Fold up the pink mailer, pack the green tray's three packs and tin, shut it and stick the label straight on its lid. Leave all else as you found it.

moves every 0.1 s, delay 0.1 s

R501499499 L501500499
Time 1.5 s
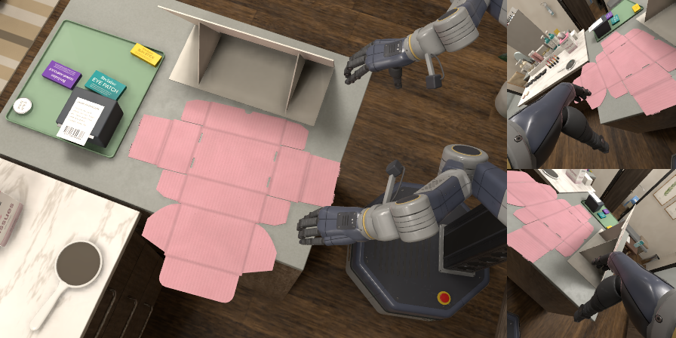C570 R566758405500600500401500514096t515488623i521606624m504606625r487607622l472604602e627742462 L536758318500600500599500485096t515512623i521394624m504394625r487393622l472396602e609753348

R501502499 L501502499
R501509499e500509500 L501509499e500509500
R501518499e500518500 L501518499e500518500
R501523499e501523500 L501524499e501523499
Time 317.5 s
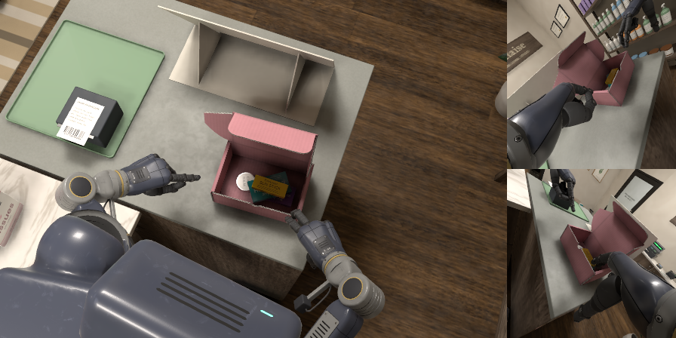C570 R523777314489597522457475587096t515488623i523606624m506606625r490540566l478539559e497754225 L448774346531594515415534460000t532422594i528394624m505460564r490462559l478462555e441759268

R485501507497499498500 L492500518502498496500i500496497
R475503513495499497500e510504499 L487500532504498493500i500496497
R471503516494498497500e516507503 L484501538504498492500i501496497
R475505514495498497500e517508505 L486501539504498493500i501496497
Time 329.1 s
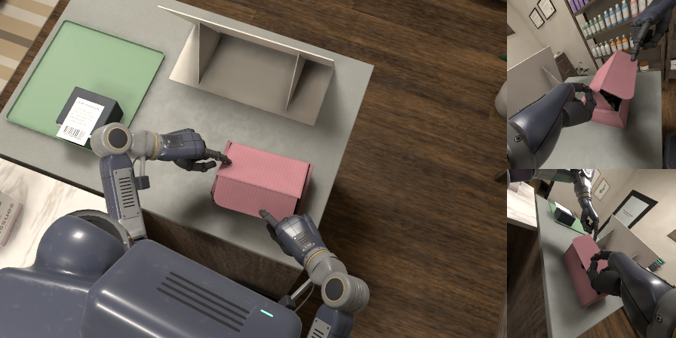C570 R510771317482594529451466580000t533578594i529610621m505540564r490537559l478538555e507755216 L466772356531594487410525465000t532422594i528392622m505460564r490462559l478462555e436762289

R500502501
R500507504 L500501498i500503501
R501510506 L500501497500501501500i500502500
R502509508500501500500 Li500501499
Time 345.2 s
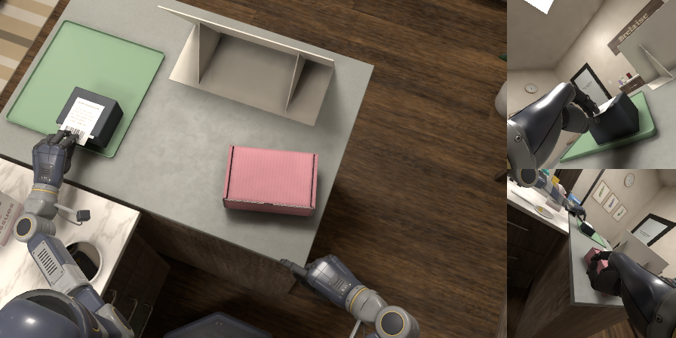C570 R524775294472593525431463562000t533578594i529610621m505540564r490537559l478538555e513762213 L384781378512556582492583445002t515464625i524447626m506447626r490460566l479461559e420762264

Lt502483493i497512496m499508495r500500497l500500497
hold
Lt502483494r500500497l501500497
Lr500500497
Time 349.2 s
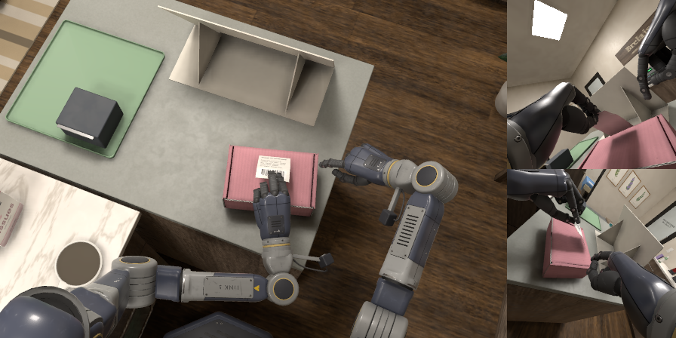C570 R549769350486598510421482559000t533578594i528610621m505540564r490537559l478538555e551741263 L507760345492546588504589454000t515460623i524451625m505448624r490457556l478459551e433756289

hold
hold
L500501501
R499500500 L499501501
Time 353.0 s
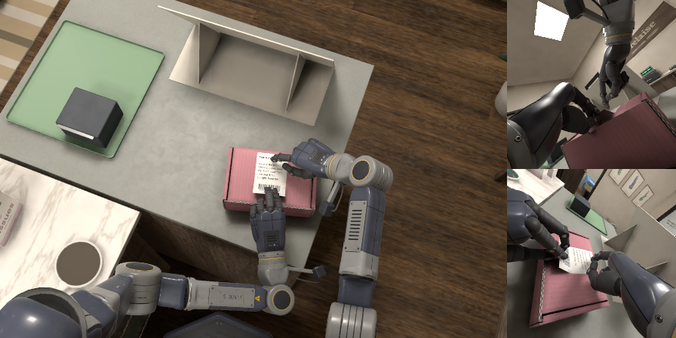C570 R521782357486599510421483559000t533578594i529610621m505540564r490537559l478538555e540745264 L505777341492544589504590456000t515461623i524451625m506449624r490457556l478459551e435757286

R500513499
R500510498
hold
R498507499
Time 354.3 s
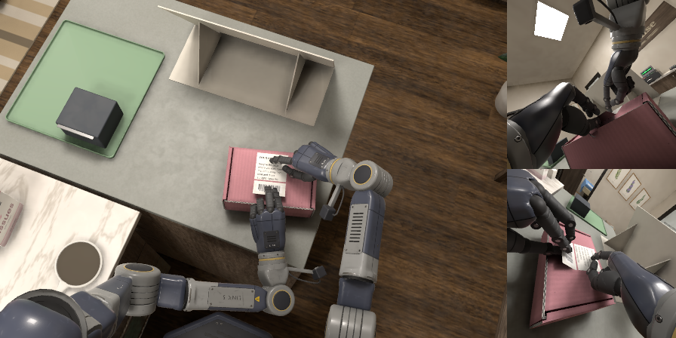C570 R521784358483598512421479558000t533578594i531613620m505540564r490537559l478538555e540745264 L505776340491544589504590456007t516469625i524448626m506444624r490457556l478459551e434757285

Ri495491504 L498495479i500490500r500502507l501502506
R500507499i494490504 L498488481i500497499r500500504l500501503
L498479485t498499499m500499500r500500503
Ri493489504 L496476491t499497500r500500502l500500502e493501500
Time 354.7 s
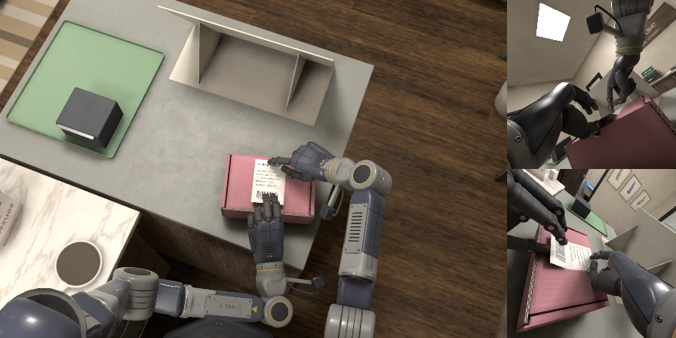C570 R521783357483598512421479557000t533578594i532613620m505540564r490537559l478538555e540745264 L504772333492544590504590456018t515472624i524438626m506439625r490459562l478460556e432759283

L495480495t500496500r500500502
Ri493489504 L497488498r500500502
L499496500r500500502l501500502
Ri494488504
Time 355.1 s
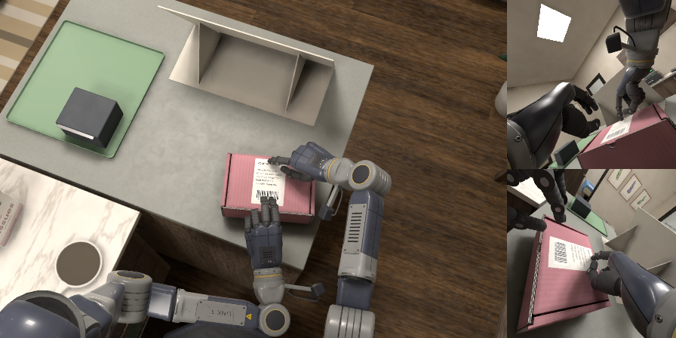C570 R521783357483598512421479557000t533578594i529613620m505540564r490537559l478538555e540745264 L503765331492544589504590456014t515468624i524439626m506439625r490459564l478460558e430759283

Ri495487504 Lr500501501
Ri495486505
Ri496485505
Ri496484505 L500500501
L501500501
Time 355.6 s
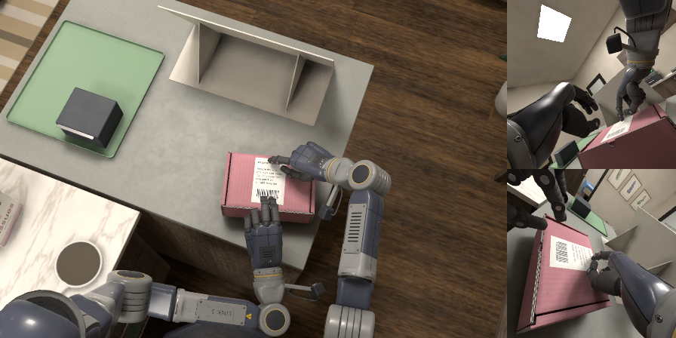C570 R521783357483598512421479557000t533578594i529613620m505540564r490537559l478538555e540745264 L503765331492544589504590456014t515468624i524439626m506439625r490460566l479460559e431759283

Ri496483505
Ri495483505
Ri495483505
Ri495483505
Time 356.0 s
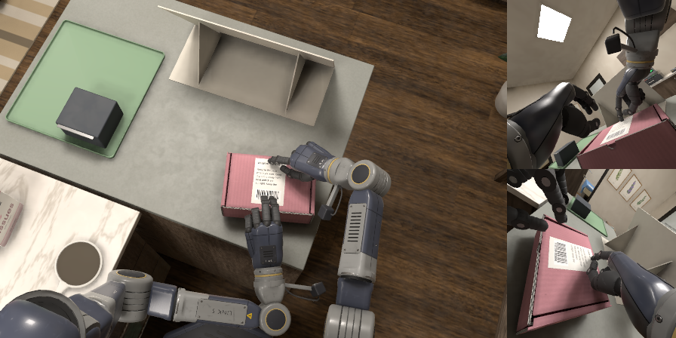C570 R520783357483598512421479557000t533578594i529612621m505540564r490537559l478538555e540745264 L503765331492544589504590456014t515468624i524439626m506439625r490460566l479460559e431759283

Ri495482505 L500503509
L502507525
Ri495482505 L503511535
Ri495482505 L503513535
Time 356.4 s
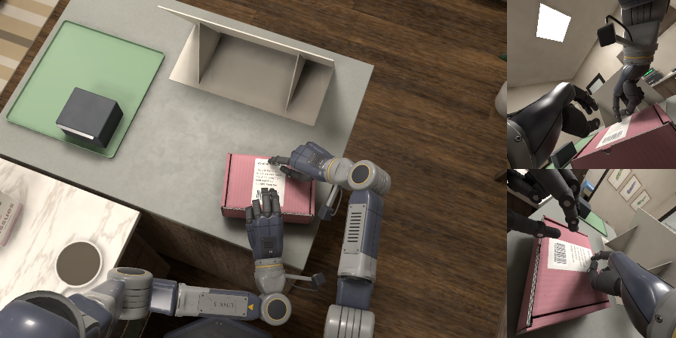C570 R520783357483598512421479557000t533578594i529611621m505540564r490537559l478538555e540745264 L504768340492544590504590456014t515468624i524439626m506439625r490460566l479460559e432758285

Ri495481505 L502515530
Ri494481505 L501516522
L501516512500500500500
Ri494481505 L501515504
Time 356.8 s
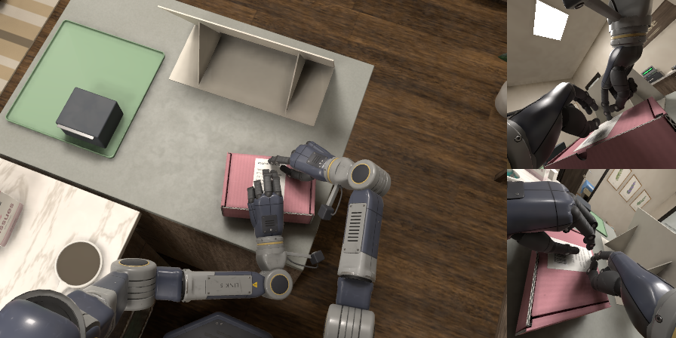C570 R520783357483598512421479557000t533578594i529611621m505540564r490537559l478538555e540745264 L504775350491544590504590457014t515468624i524439626m506439625r490460566l479460559e434756289

Ri494481505 L500512496
L499507489
L498505483
L498504481t499507502
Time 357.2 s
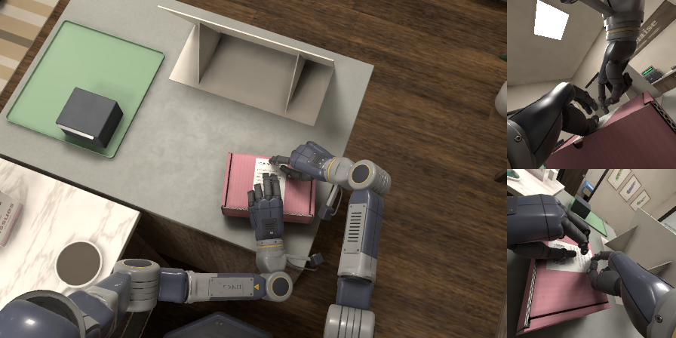C570 R520783357483598512421479557000t533578594i528610621m505540564r490537559l478538555e540745264 L504777347492543590504590457008t516462623i524439626m506439625r490460566l479460559e435757287

L498504481t499509502
L498504480t499509502
Ri496482505 L499503485t499511502
L500503492t499511503
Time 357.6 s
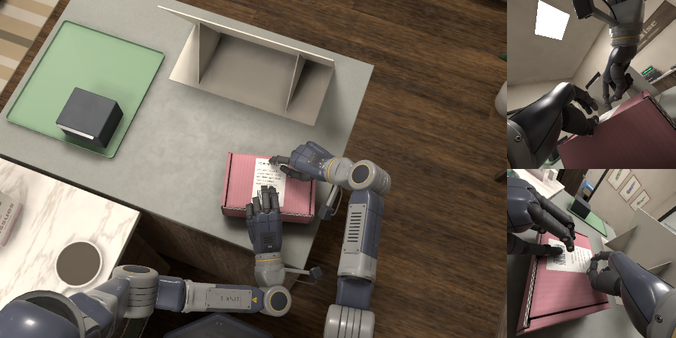C570 R520783357483598512421479557000t533578594i528609621m505540564r490537559l478538555e540745264 L503778340492544590504590456009t515463623i524439626m506439625r490460566l479460559e434758285

Lt499512503
L500503498t499513503
Ri496483504 Lt499514502
L501503499t499515502
L510503498t499516502
L519503498t500517502
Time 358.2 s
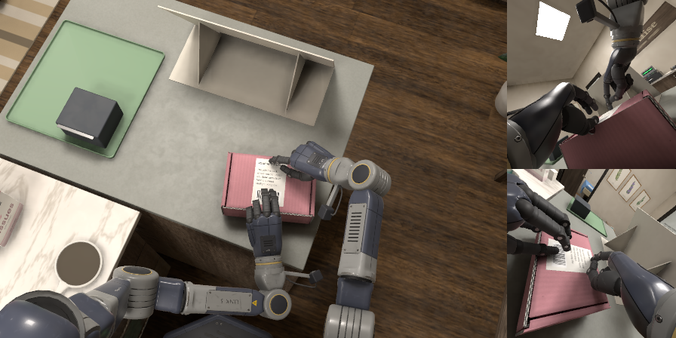C570 R520783357483598513421479557000t533578594i528609622m505540564r490537559l478538555e540745264 L504778339491543590504590457009t514463623i524439626m506439625r490460566l479460559e436757285

Ri497485504 L508504499t503517503
Ri498487503 L488504501t505517503
L475505502t505517503
R499510498i498487503 L471505503t501518502e471507487
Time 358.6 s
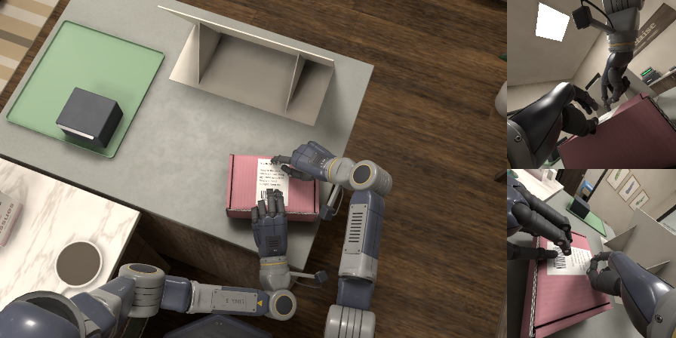C570 R521783357483598513421478558000t533578594i527608622m505540564r490537559l478538555e540745264 L505777339492543590504590457011t519465624i524439626m506439625r490460566l479460559e432758284

R489508495497500496500 L478505502t496518502
R479506490497499496500i498486504 L487506502
R480506479i500487504 Lt491517502
R488508469 Lt489517502
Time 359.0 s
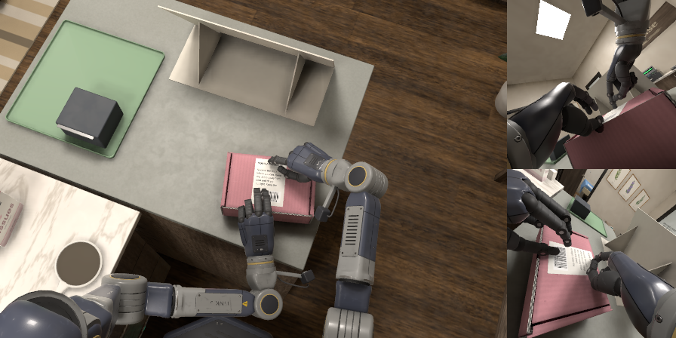C570 R516782355483598513421479558000t533578594i523605623m505540564r490537559l478538555e538748260 L499777339493544590505590457013t523467624i524439626m506439625r490460566l479460559e428759281

R504509471i504491503 Lt487518502
R518508480 Lt486518502
R524507494i503489503 Lt484518502
R524506507i502488503 Lt482517501
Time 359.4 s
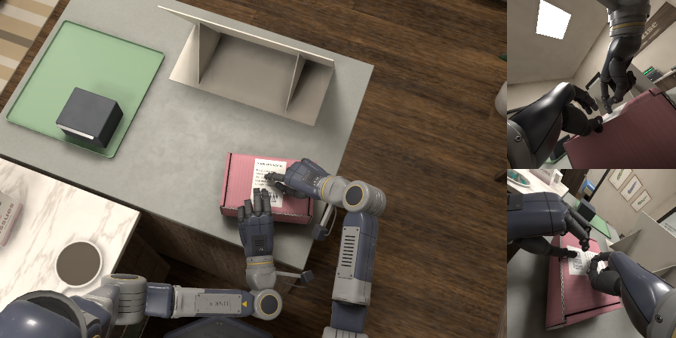C570 R520783346484598512421480558000t533578594i528610622m505540564r490537559l478538555e538751255 L499777339493544590505590457013t522467624i524439626m506439625r490460566l479460559e428759282

R518505520 Lt481517501
R510503527i498488503 L493506502t481517500
R506495519i494489503 L493498501t484518500
R506486505 L491488500
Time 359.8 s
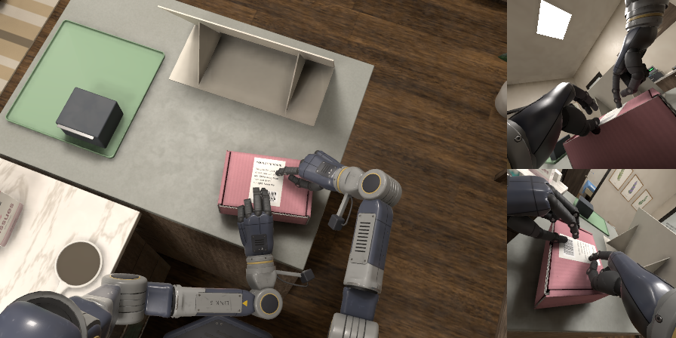C570 R526783354483598511420480557000t533578594i534606622m505540564r490537559l478538555e541745263 L499777340492543590505590457013t513467625i524439626m506439625r490460566l479460559e427759281

R520479493i494494501 L485478499t491515500
R536475485i498504499 L479472497t499508500
R542476482i500509498 L475469496t509491500
R541480483i501510498 L474469497t512486500e493502419
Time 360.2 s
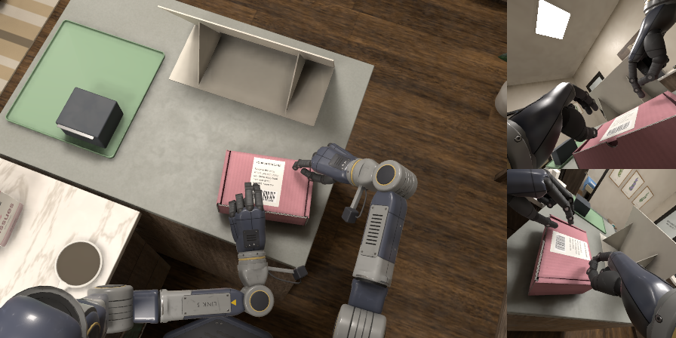C570 R537774351486598510420483558000t533578594i528601624m505540564r490537559l478538555e547744262 L492767340492544589504590456030t502484625i524439626m506439625r490460566l479460559e418762265

R530486488500500500500 L479477499t511486500e501497435
R514493495i501503499 L488491499e500497472
hold
L498500501
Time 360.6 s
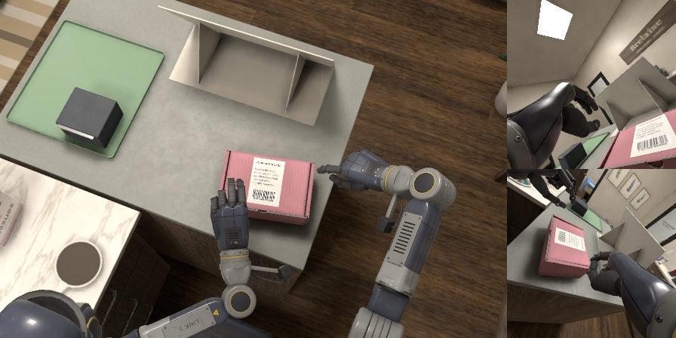C570 R548769347486598511420482558000t533578594i529609622m505540564r490537559l478538555e550742261 L485760339491544589504590456015t515469625i524439626m506439625r490460566l479460559e419761248

hold
hold
Lt500499500
R499499497 L498499497
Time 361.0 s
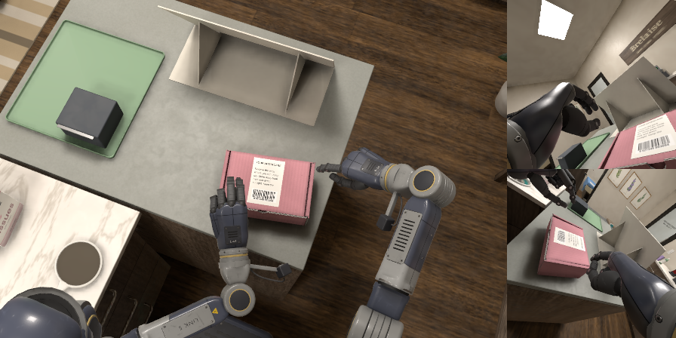C570 R547769347486598510420483558000t533578594i529610622m505540564r490537559l478538555e550742261 L485760340491544589504590456014t515468625i524439626m506439625r490460566l479460559e419761248

R499499497 L498499497
hold
hold
R499499497 L497499499
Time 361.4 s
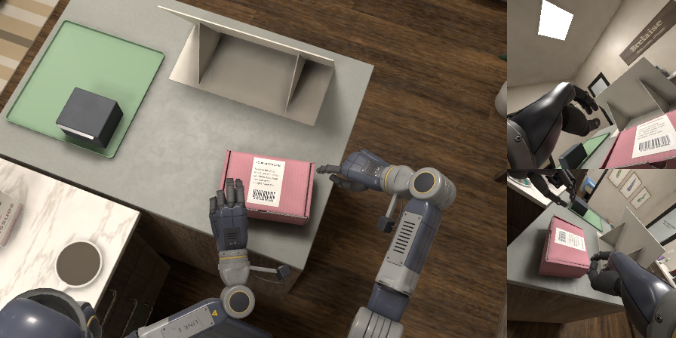C570 R547769347486598510420483558000t533578594i529610622m505540564r490537559l478538555e550742261 L485759339492544590504590456014t515468625i524439626m506439625r490460566l479460559e418761247

R500494485e503506490 L486495498t500508500i500492500m500492500
R502489473 L475490497t500516500i500483500m500483500
R502486467 L469487495t500524499i500476499m500478500
R502486466 L468486495t500527499i500473499m500475500
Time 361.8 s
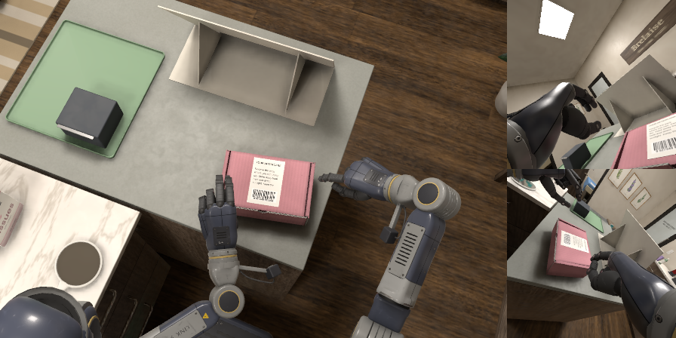C570 R548765337486598511420483558000t533578594i529610622m505540564r490537559l478538555e550747255 L476756338491544589504590456042t515482625i524424626m506424625r490460566l479460559e417757234

R503487467 L468487496t500525500i500473500m500473500
R503487468 L469488498t501520499i500482500m500477500
R503487468 L469488498t500514498
R502488470 L471488497t500507498i500496498
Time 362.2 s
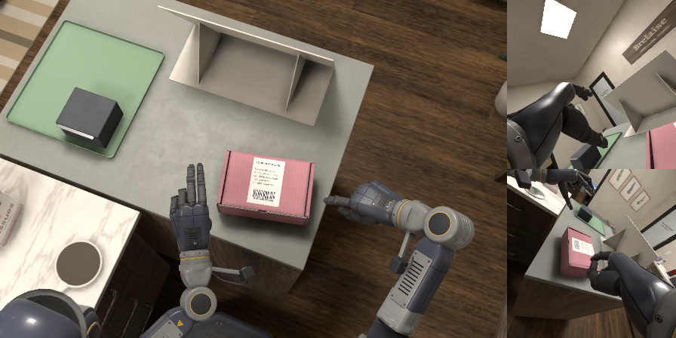C570 R550760323486598511420482558000t533578594i529610622m505540564r490537559l478538555e549751247 L462750338492544589504590456096t515509624i524397625m506395626r490460566l479460559e413752223

R501493481 L482492497e497491487
R500497493 L493497498
hold
Li500496499
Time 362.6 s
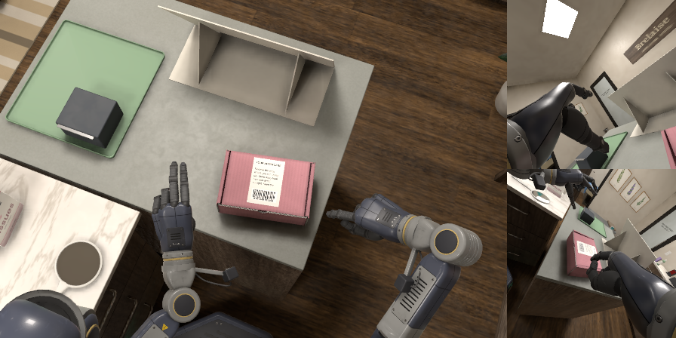C570 R550758318486598510420483558000t533578594i529610622m505540564r490537559l478538555e548752245 L458748337492544590504590456096t515512623i524398626m506394625r490460566l479460559e412749219

R499500500
hold
hold
R499499500 L499500499
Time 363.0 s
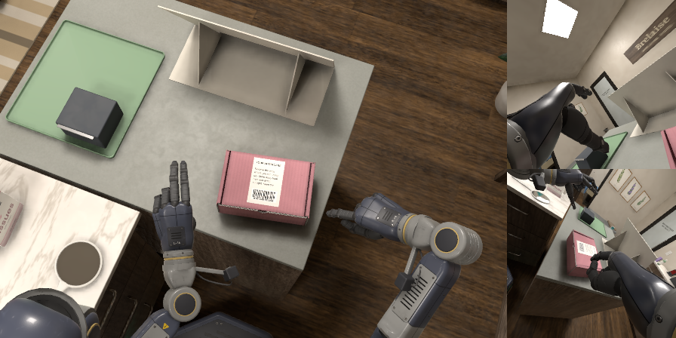C570 R550758318486598510420483558000t533578594i529610622m505540564r490537559l478538555e548752245 L458748337491544590504590456096t515512623i524394624m506394625r490460566l479460559e412749219

hold
hold
hold
hold
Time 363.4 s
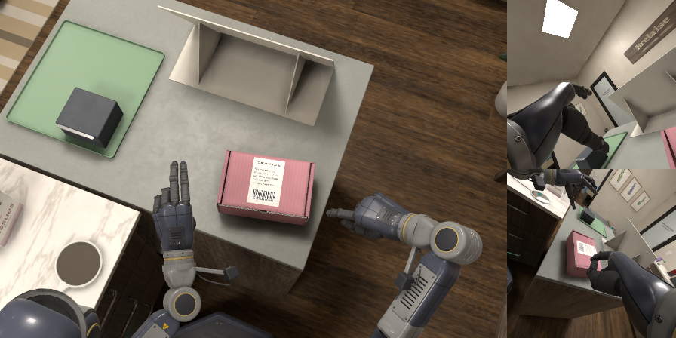C570 R550758319486598510420483558000t533578594i529610622m505540564r490537559l478538555e548752246 L458748337491544590504590456096t515512623i524394624m506394625r490460566l479460559e412749219

hold
hold
R499500499
hold
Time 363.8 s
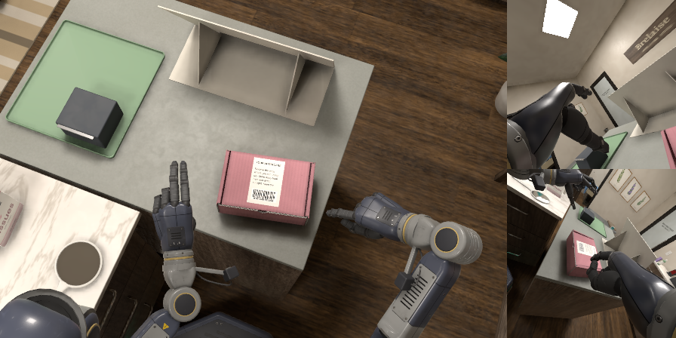C570 R550758318486598510420483558000t533578594i529610622m505540564r490537559l478538555e548752245 L458748337491544590504590456096t515512623i524394624m506394625r490460566l479460559e412749219

hold
hold
hold
hold
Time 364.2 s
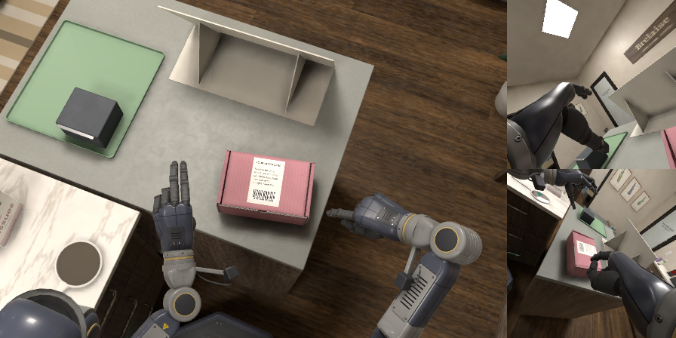C570 R550758318486598510420483558000t533578594i529610622m505540564r490537559l478538555e548752245 L458748337491544590504590456096t515512623i524394624m506394625r490460566l479460559e412749219

done
